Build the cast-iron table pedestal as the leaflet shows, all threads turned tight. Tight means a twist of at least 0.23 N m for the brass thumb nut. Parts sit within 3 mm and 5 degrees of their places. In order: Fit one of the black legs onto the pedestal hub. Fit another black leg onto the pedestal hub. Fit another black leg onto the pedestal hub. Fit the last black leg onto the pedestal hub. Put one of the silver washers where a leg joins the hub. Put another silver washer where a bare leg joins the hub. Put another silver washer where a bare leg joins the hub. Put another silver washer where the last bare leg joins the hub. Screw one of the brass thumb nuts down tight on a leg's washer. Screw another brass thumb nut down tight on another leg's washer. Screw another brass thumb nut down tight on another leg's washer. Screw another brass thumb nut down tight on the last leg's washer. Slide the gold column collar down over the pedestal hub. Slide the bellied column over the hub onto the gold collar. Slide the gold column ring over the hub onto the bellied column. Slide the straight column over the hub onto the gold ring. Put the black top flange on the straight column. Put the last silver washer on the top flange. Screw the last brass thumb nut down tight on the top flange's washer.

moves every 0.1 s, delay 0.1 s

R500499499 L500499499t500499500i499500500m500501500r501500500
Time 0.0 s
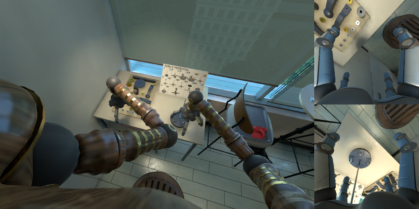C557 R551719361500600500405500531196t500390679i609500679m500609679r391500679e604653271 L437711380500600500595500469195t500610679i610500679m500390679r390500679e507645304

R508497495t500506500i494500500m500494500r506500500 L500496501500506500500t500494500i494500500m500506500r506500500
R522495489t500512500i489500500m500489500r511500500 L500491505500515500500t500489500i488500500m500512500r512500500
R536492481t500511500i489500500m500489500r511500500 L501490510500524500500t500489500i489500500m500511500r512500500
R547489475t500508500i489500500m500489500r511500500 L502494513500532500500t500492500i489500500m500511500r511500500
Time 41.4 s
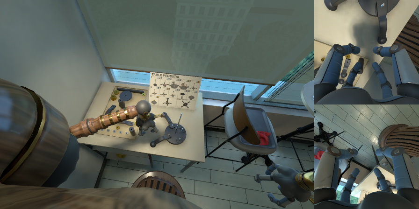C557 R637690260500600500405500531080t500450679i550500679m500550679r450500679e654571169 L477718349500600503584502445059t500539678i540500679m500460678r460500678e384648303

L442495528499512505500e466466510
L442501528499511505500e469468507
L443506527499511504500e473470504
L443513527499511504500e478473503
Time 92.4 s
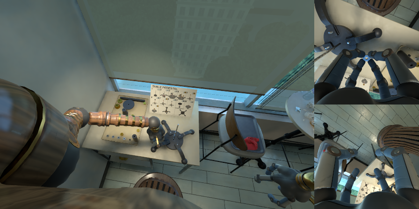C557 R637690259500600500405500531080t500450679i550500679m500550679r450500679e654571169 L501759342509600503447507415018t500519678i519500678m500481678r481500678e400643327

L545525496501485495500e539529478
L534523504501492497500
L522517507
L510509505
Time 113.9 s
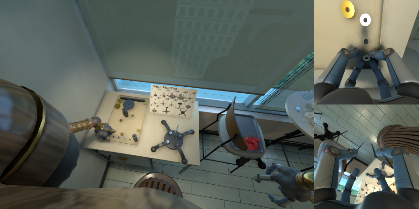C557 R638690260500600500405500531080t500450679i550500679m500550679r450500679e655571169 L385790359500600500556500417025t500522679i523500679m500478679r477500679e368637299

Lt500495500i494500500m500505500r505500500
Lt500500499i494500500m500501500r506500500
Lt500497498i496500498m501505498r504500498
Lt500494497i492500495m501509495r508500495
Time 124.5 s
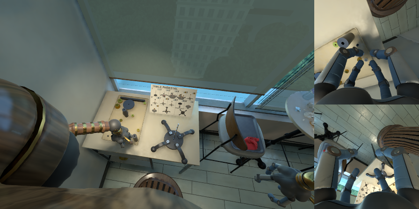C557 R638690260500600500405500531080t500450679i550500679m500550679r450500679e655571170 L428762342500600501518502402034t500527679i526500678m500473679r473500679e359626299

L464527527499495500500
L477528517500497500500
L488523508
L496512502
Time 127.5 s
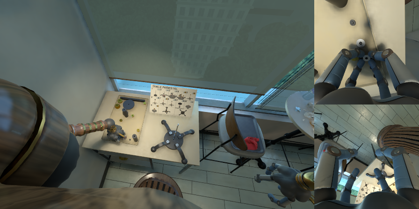C557 R637690260500600500405500531080t500450679i550500679m500550679r450500679e655571169 L411790355500600501528501404021t500520679i521500679m500479680r480500679e372640301

Lt500499499i500501500m500503499r501500499
Lt500495497i496501497m500507496r505500496
Lt500492496i491500495m500511494r510500495
hold
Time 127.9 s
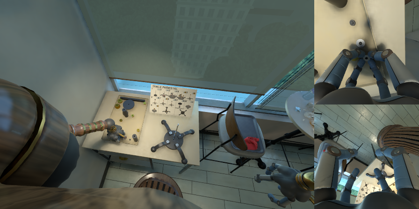C557 R637690260500600500405500531080t500450679i550500679m500550679r450500679e655571169 L411790355500600501528501404018t500519679i520500678m500481679r481500678e372640301

Lr508500496
L499499499
L499493499
L500485500500501500500
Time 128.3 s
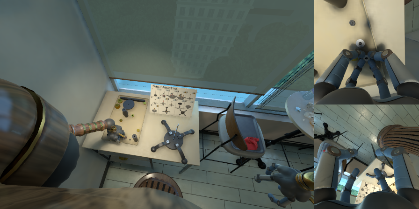C557 R637690260500600500405500531080t500450679i550500679m500550679r450500679e655571169 L411790355500600500528500404017t500518679i519500678m500481679r482500679e372640300

L505479505500505500500
L514478513499510500500
L527484526499520501500e513503518
L538490537499529501500e529519514
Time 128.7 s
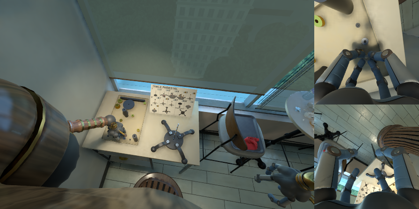C557 R638690260500600500405500531080t500450679i550500679m500550679r450500679e655571170 L415781360499600500516500401017t500518679i519500678m500481679r482500678e369636304

L546493540499533501500e538525514
L548493539499535501500e542525516
L550493535499537501500e544524516
L549492531499538502500e546521515
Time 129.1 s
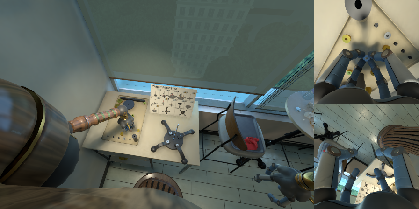C557 R637690259500600500405500531080t500450679i550500679m500550679r450500679e655571169 L435778377498600498466497406017t500518679i519500678m500481679r482500678e384645310

L550492526500537501500e547518514
L550493522499537501500e545513514
L549494517499537501500e539503525
L550494513499537501500
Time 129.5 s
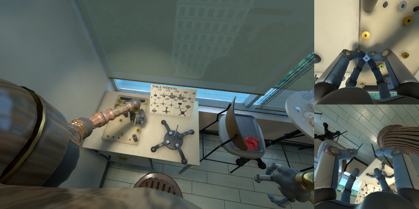C557 R637690259500600500405500531080t500450679i550500679m500550679r450500679e654571169 L457775388495600497420494440017t500518679i519500678m500481679r482500678e404652317

L550492511498537500500
L551492507497537500500
L550492504498537500500
L550492501497537499500
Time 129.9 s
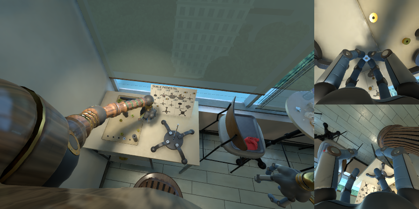C557 R637690259500600500405500531080t500450679i550500679m500550679r450500679e654571168 L480772392492600496401492493017t500518679i519500678m500481679r482500678e419647332

L549492499497537499500e541486525
L549492498497537499500e543485523
L550492495496537499500
L550492493496536499500
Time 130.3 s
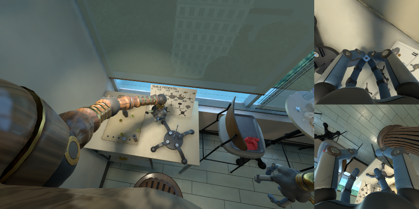C557 R637690259500600500405500531080t500450679i550500679m500550679r450500679e654571168 L502769392491599496413494549017t500518679i519500678m500481679r482500678e436641342

L550491489496536499500
L550492483496537499500
L550492477495537499500
L550491472495536499500e546491498
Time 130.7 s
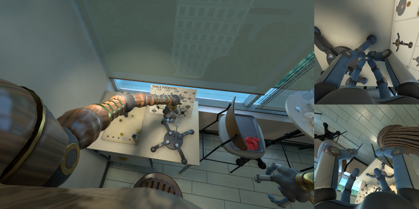C557 R637690259500600500405500531080t500450679i550500679m500550679r450500679e653571168 L525766386489599495453499588017t500518679i519500678m500481679r482500678e455638345

L549492466496535499500e543492496
L547493461496534498500e540495493
L541495459495532498500r508501496
L533499459495530499500
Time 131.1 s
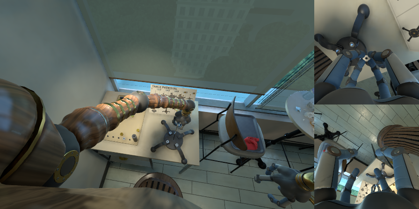C557 R636690259500600500405500531080t500450679i550500679m500550679r450500679e653571168 L546763371487599494505506600017t500518679i519500678m500481679r482500678e473634344

L514509464496522499500
L495517471498514499500
L484518481499507499500
L483514490
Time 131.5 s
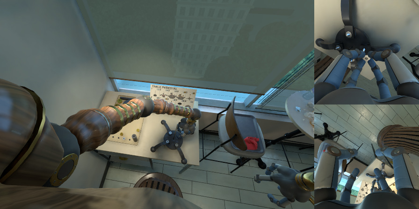C557 R636690259500600500405500531080t500450679i550500679m500550679r450500679e653571169 L551768357485599494534511593017t500518679i519500678m500481679r482500678e479637339

L489507496
L496502498
hold
L499499499
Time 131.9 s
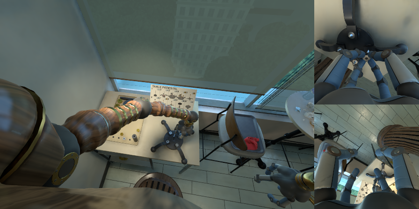C557 R637690259500600500405500531080t500450679i550500679m500550679r450500679e654571169 L548771355486599493535511593017t500518679i519500678m500481679r482500678e477639338

L498500499
L497506500
L497512500i491501495
L498512499500499501500
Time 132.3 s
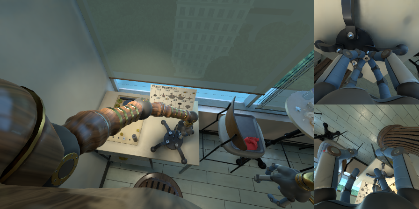C557 R636690259500600500405500531080t500450679i550500679m500550679r450500679e653571169 L547773355486599493534511593017t500518679i519500678m500481679r482500678e477639337

L499508499
L499504499
L499502499
L498501499
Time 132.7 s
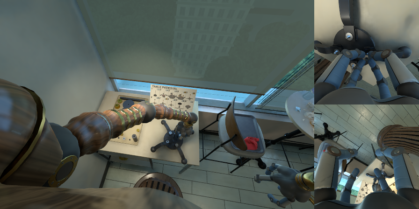C557 R636690259500600500405500531080t500450679i550500679m500550679r450500679e653571169 L547777355485599493534512593017t500518679i519500678m500481679r482500678e481641334

L498500499
L499500499
hold
L499500499
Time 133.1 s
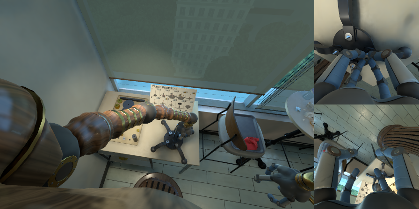C557 R636690259500600500405500531080t500450679i550500679m500550679r450500679e653571169 L548778355485599493534512593017t500518679i519500678m500481679r482500678e482641333

L499501500
hold
L498500500
L498500499
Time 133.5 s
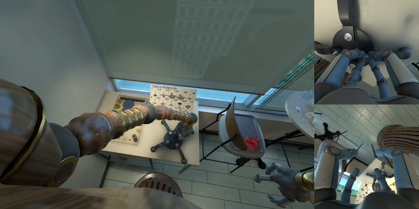C557 R636690259500600500405500531080t500450679i550500679m500550679r450500679e653571169 L547778355485599493534512593017t500518679i519500678m500481679r482500678e483641332

L497500498
L498500498
L499501498
L499503499
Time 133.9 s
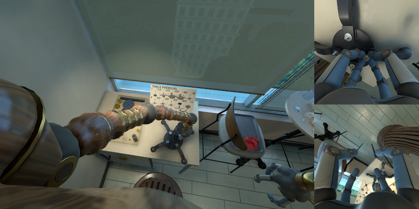C557 R636690259500600500405500531080t500450679i550500679m500550679r450500679e653571169 L547779355485599493534512593017t500518679i519500678m500481679r482500678e483641332

L499504499
hold
hold
hold
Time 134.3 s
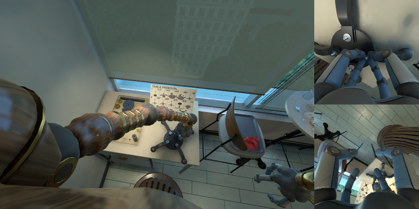C557 R636690259500600500405500531080t500450679i550500679m500550679r450500679e653571169 L548780355485599493534511593017t500518679i519500678m500481679r482500678e485642331

L498500499t500495498i494501497m501507496r506500497
Lt500498499i498500499m500503499r502500499
Lt500501500i501500500m500499500r499500500
Lt500502500i501500500r499501500
Lt500503500i502500500m500499499r498501500
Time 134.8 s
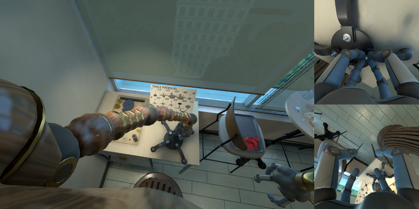C557 R637690259500600500405500531080t500450679i550500679m500550679r450500679e653571169 L548780355485599493534511593019t500518678i520499678m500480680r481500679e485642331

Lt500504500m500498499r497501500
L498500499t500507501i506500500m500494500r493500501
Lt500509501m500494500r491500501
Lt500509502m500496500r491500501
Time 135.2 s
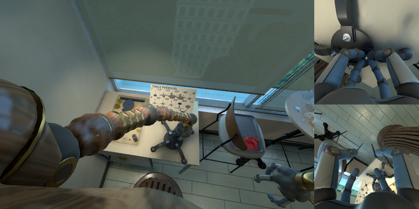C557 R636690259500600500405500531080t500450679i550500679m500550679r450500679e653571169 L547780355485599493534511593024t500521677i523499678m500477679r479500678e485642331

Lt500508502r492500501
L498498499t500507503r493500502
L500491500t500505502i500501500m500501499r496500501
L502483502t500498499i495501498m500506497r505500498e496491512
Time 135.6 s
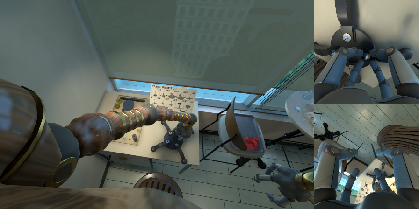C557 R636690259500600500405500531080t500450679i550500679m500550679r450500679e653571169 L548780355485599493534511593034t500527678i527499678m500473679r471500678e484642331

L509477505t500492497i491500496m500509496r511500496
L516476507
L518480507t500502501i503500502m500496502r496500502
L515485506t500504502i507500503m500492503r495500503
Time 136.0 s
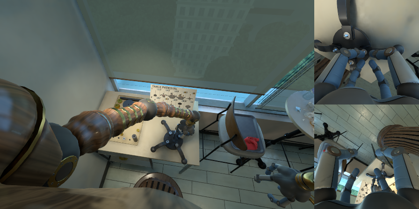C557 R637690259500600500405500531080t500450679i550500679m500550679r450500679e654571169 L552772357485599493534511593023t500523677i520500675m500481676r478500676e484638335

L508492502t500503502m500493503
L501497500i503500501
hold
hold
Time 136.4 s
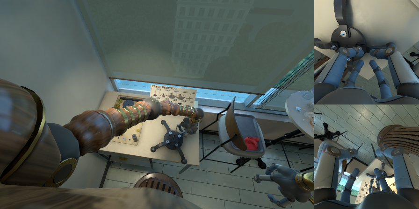C557 R636690259500600500405500531080t500450679i550500679m500550679r450500679e653571169 L556768359485599493534512593033t500527679i526500678m500474679r473500679e488636335

hold
hold
L498498499
hold
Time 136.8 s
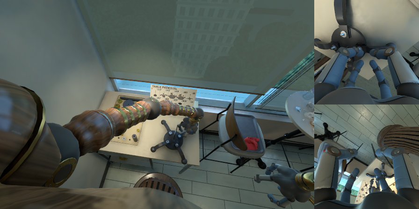C557 R636690259500600500405500531080t500450679i550500679m500550679r450500679e653571169 L557768359485599493534512593033t500527679i526500678m500474679r473500679e488636335

hold
hold
hold
R498500499
R498501499 L498498499
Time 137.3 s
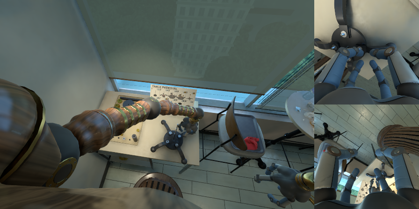C557 R636690259500600500405500531080t500450679i550500679m500550679r450500679e653571169 L556768359485599493534512593033t500527679i526500678m500474679r473500679e488636336

R498502499e501504502 Le500501502
R499504499e501506502
R499505499e501507503
R498506499e501508502 Le499504504
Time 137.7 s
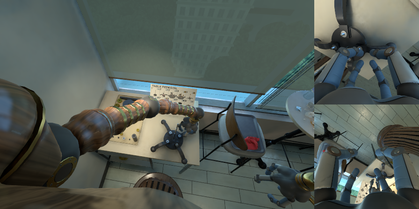C557 R636690259500600500405500531080t500450679i550500679m500550679r450500679e653570169 L556766359485599493534511593033t500527679i526500678m500474679r473500679e486635337

R498507499e501509502 Le498505505
R498509499e501511502 Le497506505
R498510499e501512502 Le497507505
R498511499e501513502 Le496508506
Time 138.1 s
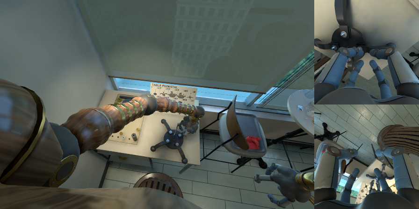C557 R636690259500600500405500531080t500450679i550500679m500550679r450500679e653570169 L556762359485599493534511593033t500527679i526500678m500474679r473500679e483633340

R499512499e501514502 Le496508507
R499513500e501515502 Le496508507
R498514500e501516503 Le496509506
R498516499e501517502 Le496510507
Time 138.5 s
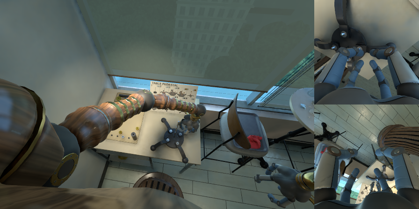C557 R636690259500600500405500531080t500450679i550500679m500550679r450500679e653570169 L556755359485599494534511593033t500527679i526500678m500474679r473500679e480630344

R498517499e501518502 Le496511507
R498517499e501518502 Le495511508
R499517499e501519502 Le496511508
R499518499e501520502 Le496512507
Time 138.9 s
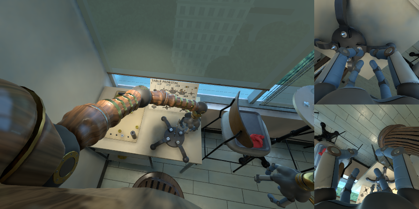C557 R636690259500600500405500531080t500450679i550500679m500550679r450500679e653570169 L556747359485599494534511594033t500527679i526500678m500474679r473500679e476627348

R498520499e501521502 Le496512507
R498521499e501522502 Le496513507
R499520499e501522502 L498499499e496513507
R499520499e501522502 Le497512507
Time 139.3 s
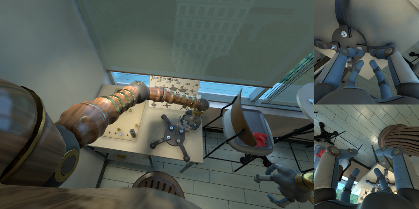C557 R636690259500600500405500531080t500450679i550500679m500550679r450500679e653570169 L556738359485599494534511594033t500527679i526500678m500474679r473500679e473624352

R498521499e501523503 Le498512506
R498522499e501523503 Le498512506
R498522500e501523503 Le498512506
R499522500e501524503 Le498512506
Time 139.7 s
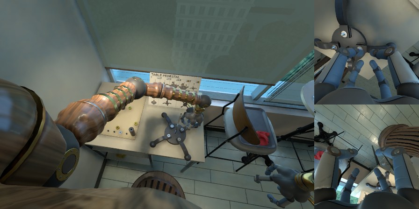C557 R637691259500600500405500531080t500450679i550500679m500550679r450500679e653570169 L556729359485599494534511593033t500527679i526500678m500474679r473500679e470620355

R499522499e501523502 Le499513505
R498520499e501521502 Le499512505
R498519499e501521502 Le499511505
R499518499e501520502 Le500511505
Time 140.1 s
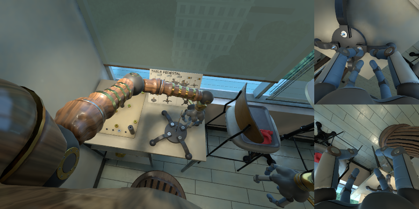C557 R636692259500600500405500531080t500450679i550500679m500550679r450500679e653571169 L556720359485599494534511593033t500527679i526500678m500474679r473500679e468617358

R499519499e501520502 Le500512505
R499520500e501522503 Le500512505
R498520500e501522503 Le500512505
R498520499e501521502 Le500512504
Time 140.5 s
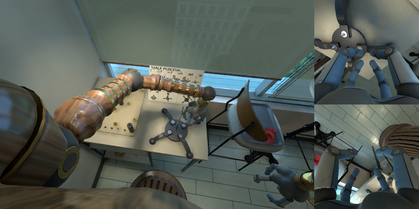C557 R637692259500600500405500531080t500450679i550500679m500550679r450500679e653571169 L556711359485599494534511593033t500527679i526500678m500474679r473500679e466613361

R499519499e501520502 Le500512504
R499518499e501521502 Le500511504
R498518499e501521502 Le501511504
R498518499e501520502 Le501511504
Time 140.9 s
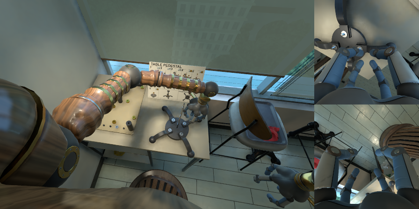C557 R637692259500600500405500531080t500450679i550500679m500550679r450500679e653571169 L557702359485599494534511593033t500527679i526500678m500474679r473500679e465609363

R499518500e501520502 Le501512504
R499517500e501519502 Le501512504
R499516499e501518502 Le501512504
R499514499e501517502 Le501510503
